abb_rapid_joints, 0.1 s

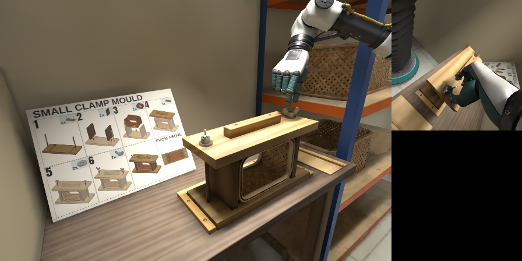R joints 21 46 100 83 -100 -58, 432 -350 235, 0 0 -100, 23 97 0, 26, tips 15 18 125, 15 75 125, 6 43 74, -10 41 66, -21 39 60. Torso joints 436. Base. Camera 388 281 379, 47 -81 -36, -87 -48 -6
MoveAbsJ [20.7,45.7,99.7,83.3,-100.0,-57.8], vmax, fine, tool0;
g_MoveTo 25.8;
Set_thumb [14.9,18.4,124.5];
Set_index [14.8,75.1,125.3];
Set_middle [6.4,43.3,73.8];
Set_ring [-9.6,40.8,66.3];
Set_little [-21.0,39.5,59.8];
Set_torso [436.0];
Set_base [0.0,0.0,0.0];

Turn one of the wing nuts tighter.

MoveAbsJ [20.5,45.3,99.3,82.7,-99.9,-58.2], vmax, fine, tool0;
Set_thumb [15.0,18.5,124.6];
Set_index [14.7,74.9,125.3];
Set_middle [6.4,43.4,74.0];
Set_little [-20.8,39.5,59.9];
Set_base [-0.1,0.2,0.0];
